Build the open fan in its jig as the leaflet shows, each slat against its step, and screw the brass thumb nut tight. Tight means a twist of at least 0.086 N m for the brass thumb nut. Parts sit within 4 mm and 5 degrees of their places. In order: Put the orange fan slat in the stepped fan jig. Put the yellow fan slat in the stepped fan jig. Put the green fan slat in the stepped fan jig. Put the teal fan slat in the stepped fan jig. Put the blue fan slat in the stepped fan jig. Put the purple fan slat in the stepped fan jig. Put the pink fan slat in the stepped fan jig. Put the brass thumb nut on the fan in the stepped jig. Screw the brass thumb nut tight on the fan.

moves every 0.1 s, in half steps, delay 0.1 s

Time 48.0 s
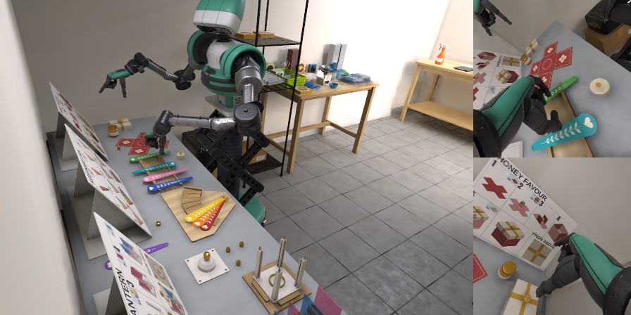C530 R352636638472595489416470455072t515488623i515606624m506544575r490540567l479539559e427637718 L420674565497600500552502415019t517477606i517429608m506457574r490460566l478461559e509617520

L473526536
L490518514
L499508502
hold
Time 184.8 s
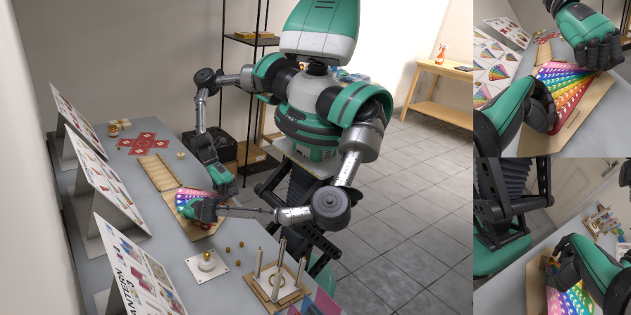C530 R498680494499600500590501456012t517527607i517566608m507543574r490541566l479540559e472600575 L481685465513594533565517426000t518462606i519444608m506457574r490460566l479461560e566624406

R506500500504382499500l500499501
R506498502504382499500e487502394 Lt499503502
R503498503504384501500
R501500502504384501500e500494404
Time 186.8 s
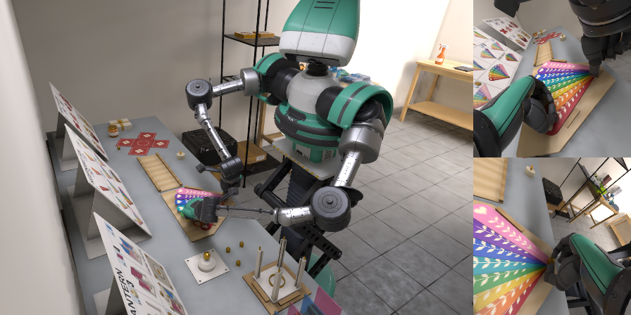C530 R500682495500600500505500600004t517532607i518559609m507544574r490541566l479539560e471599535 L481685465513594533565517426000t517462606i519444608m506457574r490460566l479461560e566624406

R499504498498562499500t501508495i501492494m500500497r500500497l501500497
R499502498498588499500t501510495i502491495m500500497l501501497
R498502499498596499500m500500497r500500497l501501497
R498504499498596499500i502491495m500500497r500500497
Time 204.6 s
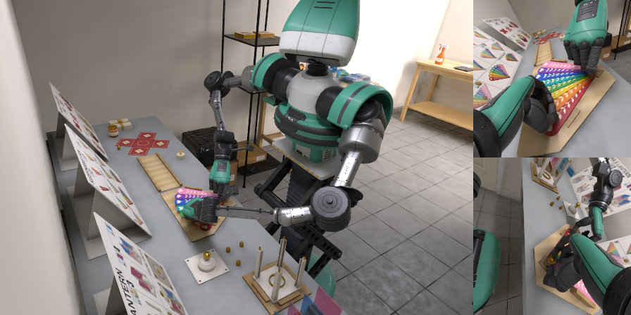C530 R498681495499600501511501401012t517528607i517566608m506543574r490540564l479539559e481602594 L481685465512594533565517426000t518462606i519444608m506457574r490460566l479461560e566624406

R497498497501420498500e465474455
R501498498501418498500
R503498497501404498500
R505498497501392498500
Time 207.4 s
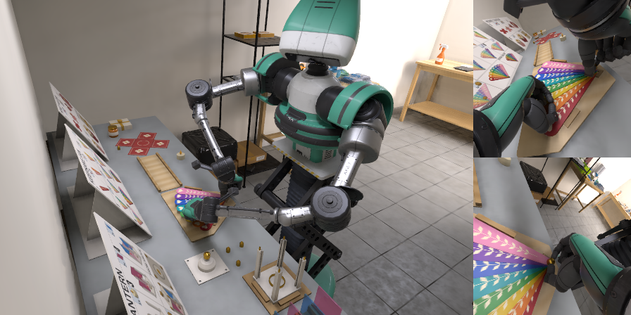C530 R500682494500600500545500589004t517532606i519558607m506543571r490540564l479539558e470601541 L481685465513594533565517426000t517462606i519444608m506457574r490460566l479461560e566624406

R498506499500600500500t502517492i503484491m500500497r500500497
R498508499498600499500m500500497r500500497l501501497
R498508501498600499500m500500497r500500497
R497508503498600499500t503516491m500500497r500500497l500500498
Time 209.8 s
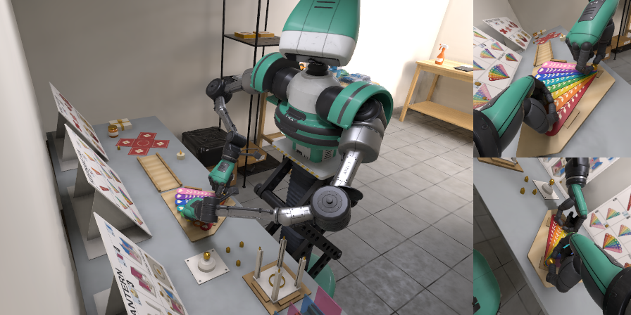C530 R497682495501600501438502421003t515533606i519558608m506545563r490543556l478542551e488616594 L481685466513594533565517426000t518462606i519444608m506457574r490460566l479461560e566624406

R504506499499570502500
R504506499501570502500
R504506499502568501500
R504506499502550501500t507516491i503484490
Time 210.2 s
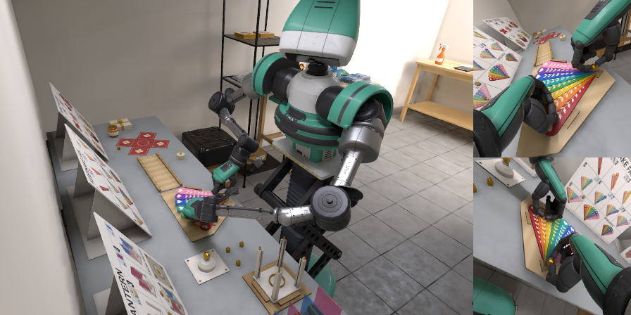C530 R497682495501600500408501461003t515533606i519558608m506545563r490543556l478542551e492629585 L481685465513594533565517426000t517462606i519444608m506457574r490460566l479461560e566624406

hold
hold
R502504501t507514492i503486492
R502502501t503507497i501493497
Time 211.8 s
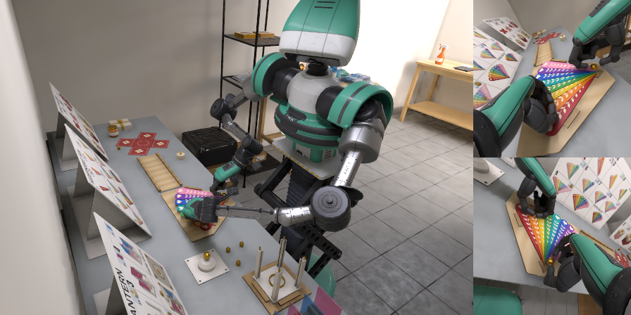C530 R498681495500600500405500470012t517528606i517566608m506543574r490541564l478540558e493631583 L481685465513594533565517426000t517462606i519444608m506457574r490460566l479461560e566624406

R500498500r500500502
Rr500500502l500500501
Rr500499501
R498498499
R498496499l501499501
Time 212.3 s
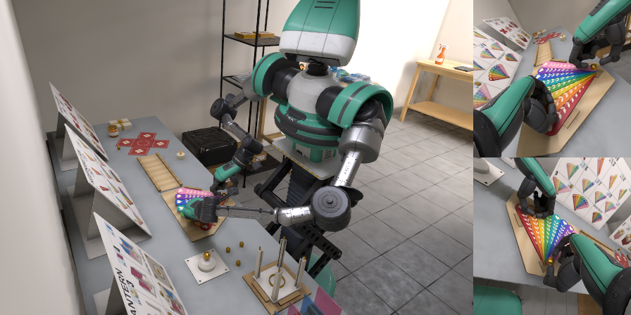C530 R498681495500600500405500470012t517528606i517566608m506543574r490540566l478540559e493631583 L481685465513594533565517426000t517462606i519444608m506457574r490460566l479461560e566624406

R500496500
R500496500
hold
hold
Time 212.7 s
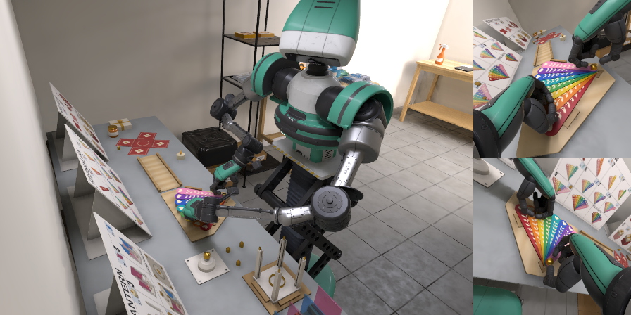C530 R498680495500600500405500470012t517528606i517566608m506543574r490540566l479539560e493631583 L481685465513594533565517426000t517462606i519444608m506457574r490460566l479461560e566624406

hold
Re483490493
Re467476484 Lt499504503
Re460466480
Re460462478
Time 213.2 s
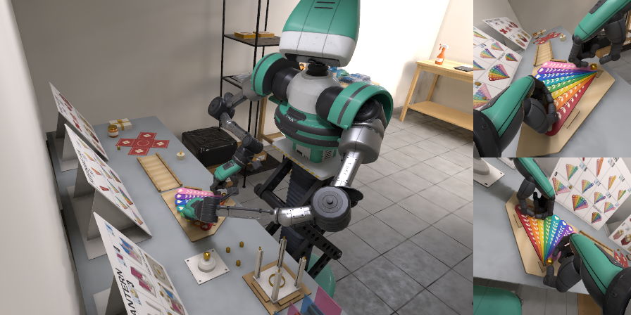C530 R498680495500600500404500470012t517528606i517566608m506543574r490540566l479539560e487627581 L481685465513594533565517426000t517462606i519444608m506457574r490460566l479461560e566624406

Re461462476
Re463462475
Re464460473
Re466458472
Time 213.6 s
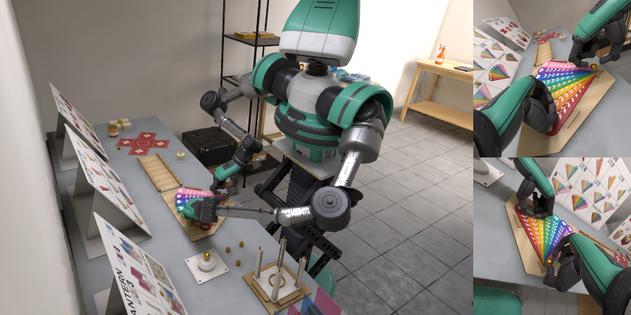C530 R498680496500600500404500471012t517528606i517566608m506543574r490540566l479539560e479619575 L481685465513594533565517426000t518462606i519444608m506457574r490460566l479461560e566624406

Re468458468
Re470458468
Re479470477
hold
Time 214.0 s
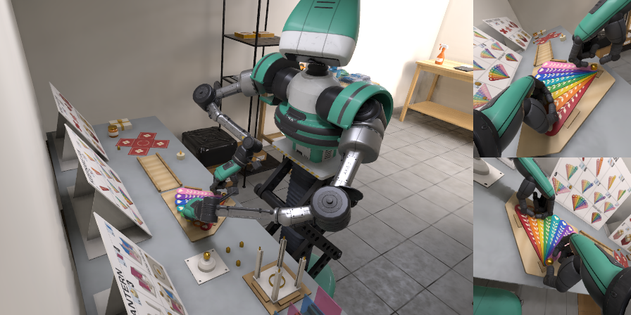C530 R498680495500600500404500471012t517528606i517566608m506543574r490540566l479539560e474611569 L481685465513594533565517426000t518462606i519444608m506457574r490460566l479461560e566624406

Lt498503502
hold
hold
R498500499502496501500
R498500499501494502500
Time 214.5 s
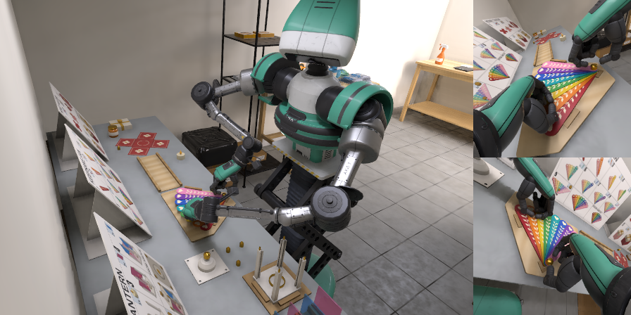C530 R498680495500600500404500470012t517528606i517566608m506543574r490540566l479539560e473610569 L481685465513594533565517426000t517462606i519444608m506457574r490460566l479461560e566624406

R500498500499492502500
R500498500500488500500
R498498499500474500500
R498498499500456500500
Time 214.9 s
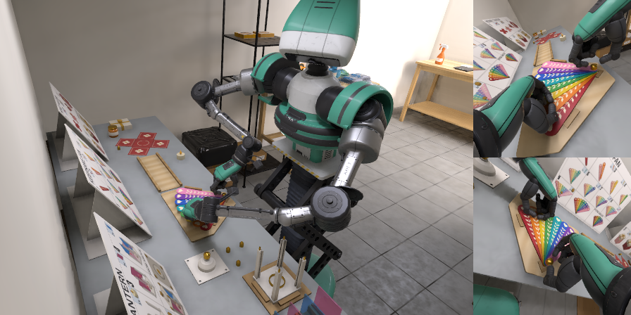C530 R498680495500600501407500462012t517528606i517566608m506543574r490540566l479539560e473608572 L481685465513594533565517426000t517462606i519444608m506457574r490460566l479461560e566624406

R498496499500434500500e501448556 Lt498504503
R498496501501418498500
R498502499501410498500
R500508500501408498500e517460557
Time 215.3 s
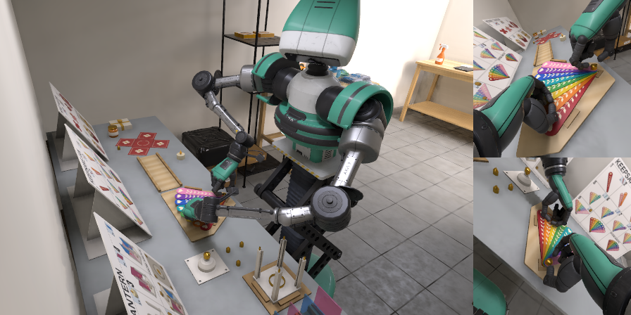C530 R498680495500600501437501422012t517528606i517566608m506543574r490540566l479539560e474597584 L481685465513594533565517426000t517462606i519444608m506457574r490460566l479461560e566624406

R500514500502408499500e512470539
R498512499500414500500e501468511
R497504497498446499500e495474496
R497500497498480499500 Lt499503502
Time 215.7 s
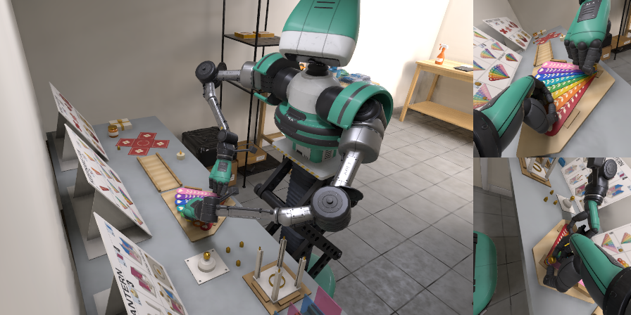C530 R498682495499600501495501400012t517528606i517566608m506543574r490540566l479539560e475591588 L481685465513594533565517426000t517462606i519444608m506457574r490460566l479461560e566624406

hold
hold
Rt500503500i500497500
R499502498501502498500t501505500i501495500
R499502496501504498500i501495500
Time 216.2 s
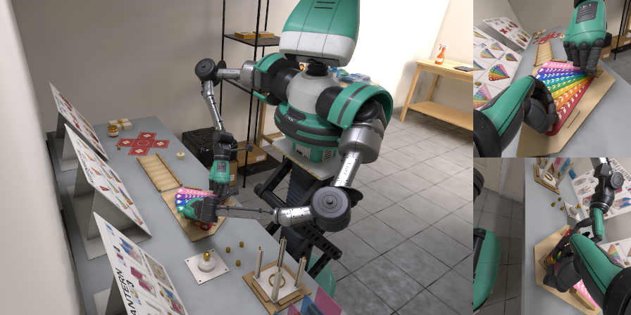C530 R498682495499600500499500400010t517529606i518564608m506543574r490540566l479539560e475591588 L481685465513594533565517426000t517462606i519444608m506457574r490460566l479461560e566624406

R499500496500504500500t500503500i501495500
R501500498500506500500i501495500
R500502500500506500500t500499499i500498499
R500504500500510500500t501506496i501492495m500500498r500501498l500501498
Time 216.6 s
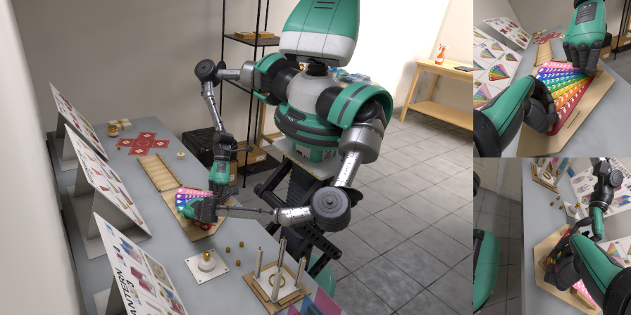C530 R498682494500600501495501400004t517532607i519560609m506543574r490540566l479539560e475592588 L481685465513594533565517426000t517462606i519444608m506457574r490460566l479461560e566624406

R500508500500534500500t502513493i502487492m500500497r500500497l501500497
R502508501500560500500t502515493i503486492m500500497r500500497l501500497
R501508502498574499500t502514493m500500497r500500497l501500497
R502508501498578501500m500500497r500500497
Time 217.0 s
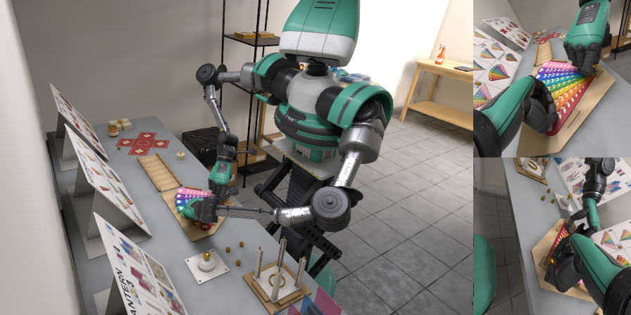C530 R498683494500600501472501404003t517533605i518559607m507543571r490540563l479539557e477598589 L481685465513594533565517426000t517462606i519444608m506457574r490460566l479461560e566624406

R500508500500576500500m500500497r500500497l500500498
R501508498500574500500m500500497r500500497l500500498
R501506498500572500500 Lt499504503
R500508500500572500500m500500497r500501497l500501498
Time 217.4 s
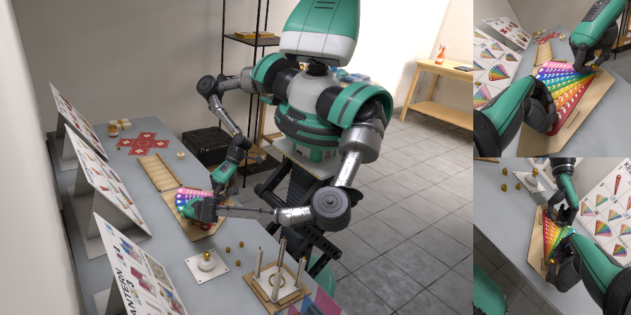C530 R498683495500600500422500438003t515533606i518559607m507543567r490540559l479539554e478612581 L481685465512594533565517426000t517462606i519444608m506457574r490460566l479461560e566624406

R500508500500572500500
R502506501502568501500
R501506498502544499500t507513493m500501498r499501499l500501499
hold
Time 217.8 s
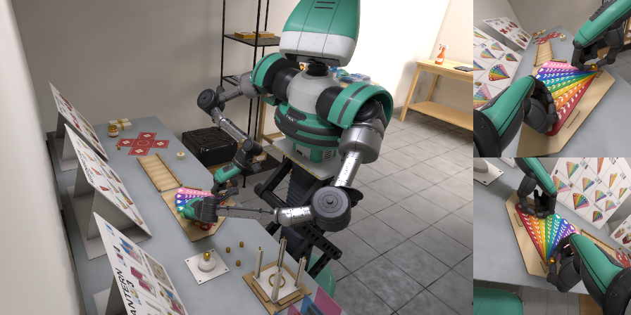C530 R498683495500600499402500481002t514534605i518559607m507543564r490541557l479540552e480622572 L481685465512594533565517426000t517462606i519444608m506457574r490460566l479461560e566624406

Lt500504502
Rm500501499r500502499l500501499 L502506501
Rt506510496i502489494m500501500r500501499e496496491
R501504498t502503498i501496498m500500501r500499500l501500500 Lt500503502
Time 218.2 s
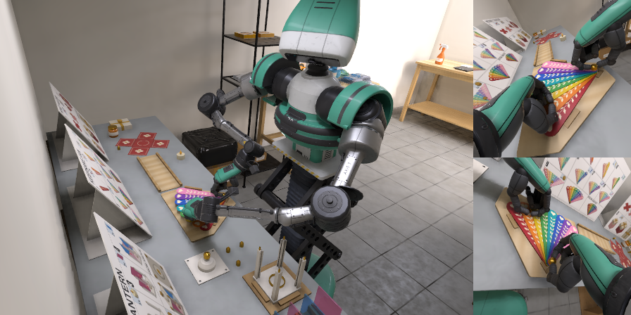C530 R498683495500600500401500484003t514534605i519559607m507545562r490542556l478542551e480622571 L481685465512594533565517426000t517463606i519444608m506457574r490460566l479461560e566624406

R500502500t500499500i500501500m500499501r500499501l500499501
R500500500t500498500m500499500
Rt500497500i499502500 Lt500502502
R499498498t500497500i499502500
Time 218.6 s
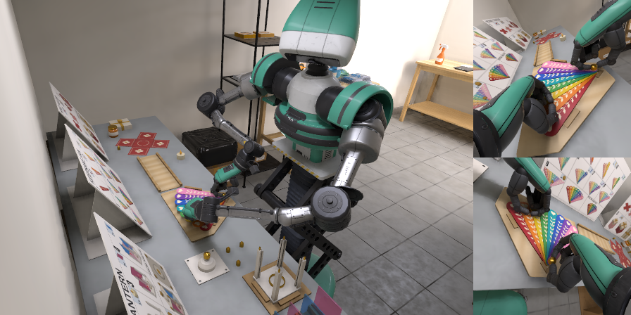C530 R498683495500600500401500484004t513533605i519561607m507544563r490541557l478541552e480621571 L481685465513594533565517426000t517463606i519444608m506457574r490460566l479461560e566624406

Rt499495501i499504500
R500496500t500497500i499504500m500500502r500500501l501500501
R500496500t502499500m500500506r500498503l501499504
R500496500t503500500m500500507r500499506l501499503
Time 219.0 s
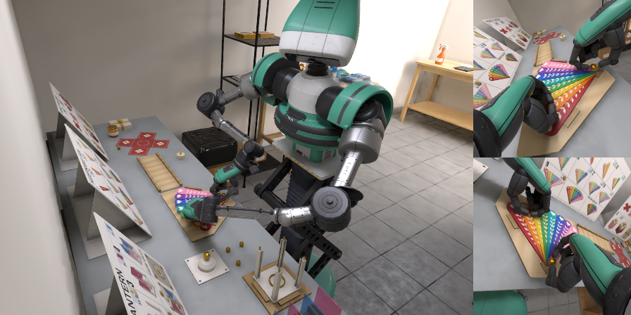C530 R498683495500600500401500484011t513528606i518564607m507544563r490541557l478541552e480621571 L481685465513594533565517426000t518462606i519444608m506457574r490460566l479461560e566624406

Rt503500501m500500506
Rm500500505r500499503l501498503
Rm500500504r500500502
Rt501497500i500503500r500500502 L500504500t499502502
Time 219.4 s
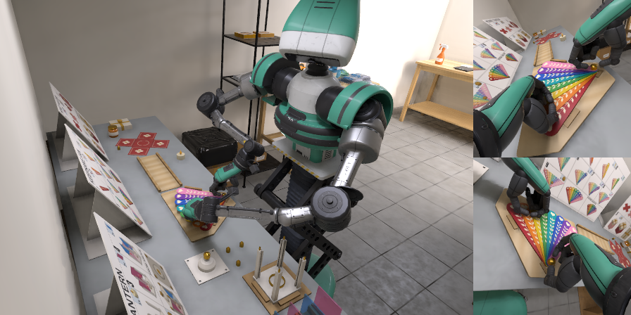C530 R498682495500600500401500484011t516528606i517566607m507544572r490540563l479539557e480621571 L481685465513594533565517426000t518462606i519444608m506457574r490460566l479461560e566624406

R500490500t500494501i499506500l500500501 L502496501
R500478500t500495500r500500502l500500501 L504484499
R500460500 L513460491497500503500t500501501
R500444500l500501501 L524436480491498508500t500499499
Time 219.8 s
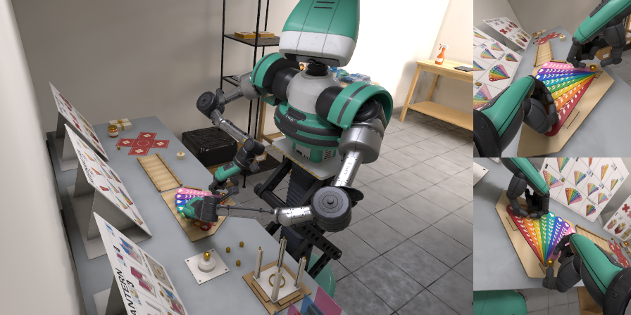C530 R498679495500600500401500484019t517523607i517571607m507544574r490540565l479538558e479620571 L482683465513594533565517426000t517464607i519444608m506457574r490460566l479461560e567622404

R500436500e490482493 L547426466485498515500
R502438501l500501501e488480490 L565430454480498517500
R502452499 L574434446484500514500
R501470498 L574434446487500509500
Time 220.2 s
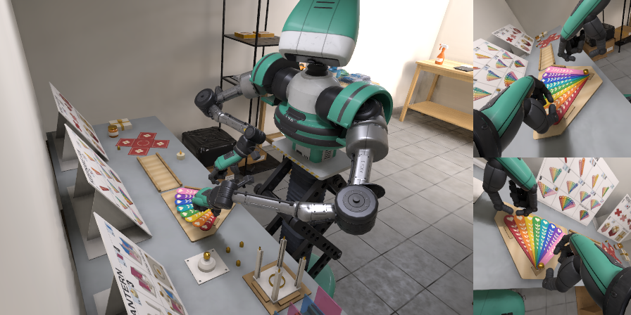C530 R498667495500600500401500484020t517523606i517572607m507544574r490540566l479539559e477617570 L490670458503597523565516425000t517463607i519444608m506457574r490460566l479461560e579615395

R500486500 L571436448493500504500e584444470
L566442450496500501500
L549456460
L532472476498502499500
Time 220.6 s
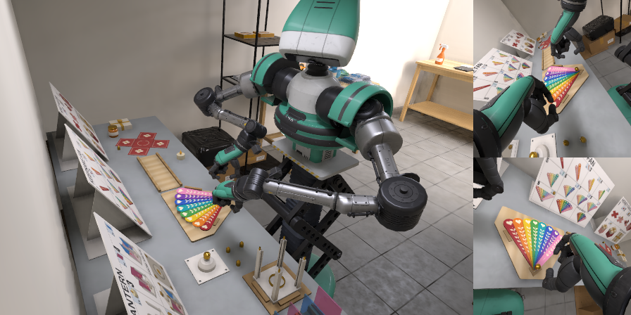C530 R498663495500600500401500484020t517523606i517572607m507544574r490540566l479539560e476616570 L507656445498599516565514425000t517463606i519444608m506457574r490460566l479461560e600602388

L514486487
hold
L500500500500500500500
hold
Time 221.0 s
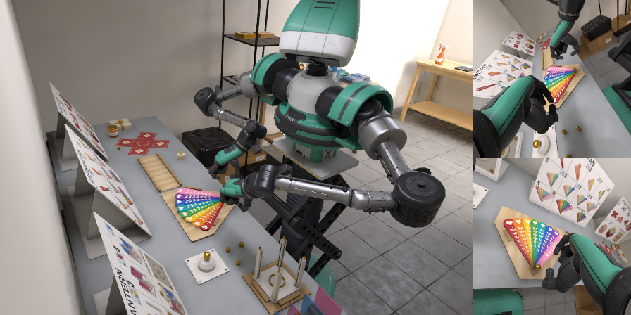C530 R498663495500600500401500484020t517523606i517572607m507544574r490540566l479539560e476616570 L509653443498599515564513424000t517463606i519444608m506457574r490460566l479461560e602600388

hold
R486496498501496502500 Lt501502500i500496500
R466492495501488504500 Lt501508501i499491500
R440488491500476508500 Lt500512501i498486500
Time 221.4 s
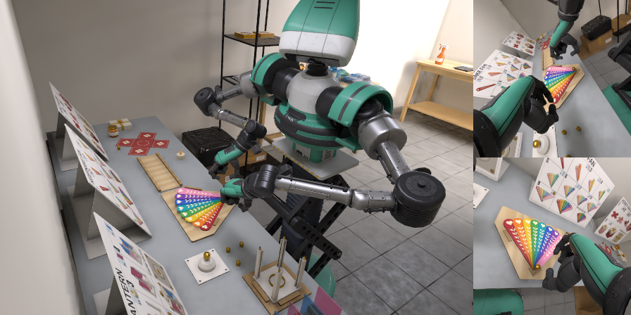C530 R496663495499600501402499482020t517523606i517572607m507544574r490540566l479539560e476614572 L510653443497599515564513424000t517464606i519442608m506457574r490460566l479461560e602600388

R417484491499468512500 Lt499511500i498488500
R404482500500462515500 Lt499508501i499493500
R400480509500458515500 Lt500503499
R398480521500456515500 Lt500501499
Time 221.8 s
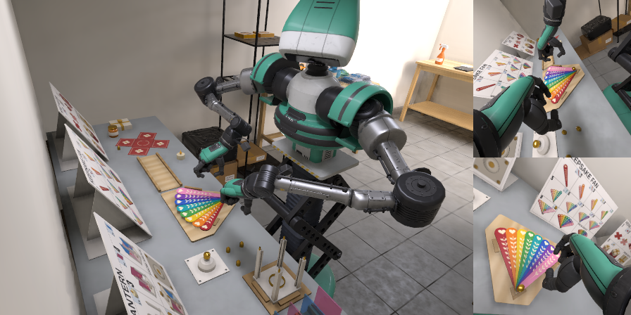C530 R478660494491600500409492459020t517523606i517572607m507544574r490540566l479539560e477603586 L509653443498599515564513424019t517477607i517429608m506457574r490460566l479461560e602600388

R401480534498456516500
R404480545498458516500
R407482550498460514500
R409484549501460513500
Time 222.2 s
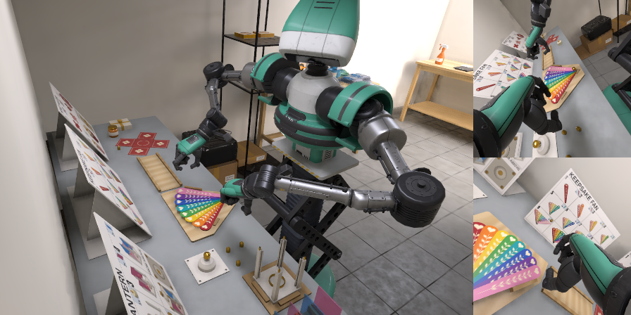C530 R457656501481598496428483433020t517523606i517572607m507544574r490540566l479539560e487592604 L509653443497599515564513424019t517477606i517429608m506457574r490460566l479461560e602600388

R416484547499462512500
R436486536497472510500
R458490523498484508500
R480494511499492504500
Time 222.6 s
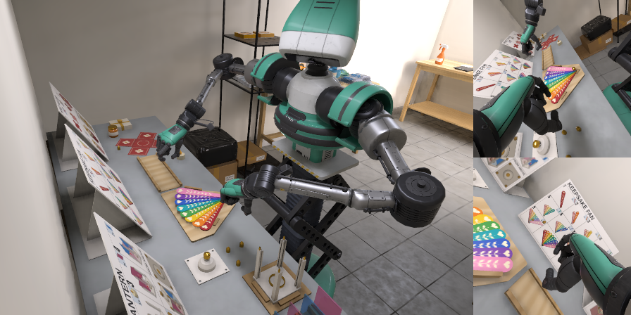C530 R442653509475596490447478418020t517523606i517572607m507544574r490540566l479539560e493587610 L509653443498599515564513424019t517477606i517429608m506457574r490460566l479461560e602600388

hold
hold
R500500500
hold
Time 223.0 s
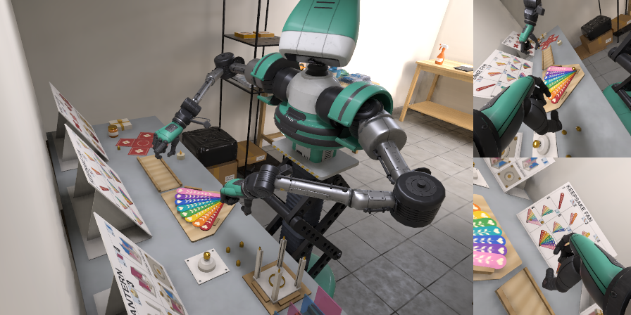C530 R440653510474596489449477417020t517523606i517572607m507544574r490540566l479539560e493587611 L509653443498599515564513424019t517477606i517429608m506457574r490460566l479461560e602600388

hold
hold
hold
hold
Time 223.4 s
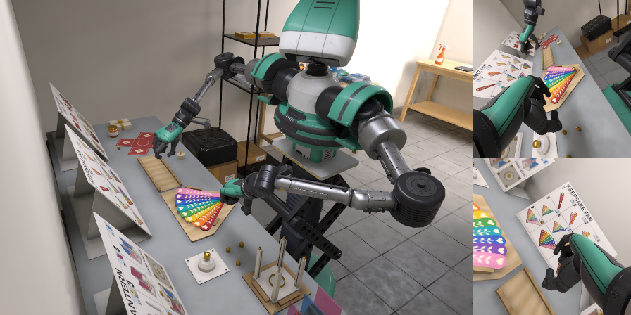C530 R440653510474596489449477417020t517523606i517572607m507544574r490540566l479539560e493587611 L509653443498599515564513424019t517477606i517429608m506457574r490460566l479461560e602600388

hold
hold
hold
hold
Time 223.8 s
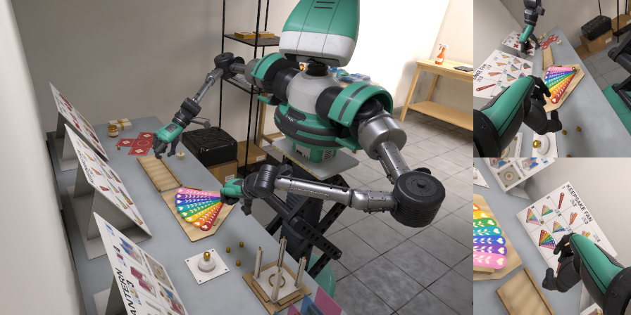C530 R440653510474596489449477417020t517523606i517572607m507544574r490540566l479539560e493587611 L509653443498599515564513424019t517477606i517429608m506457574r490460566l479461560e602600388

done
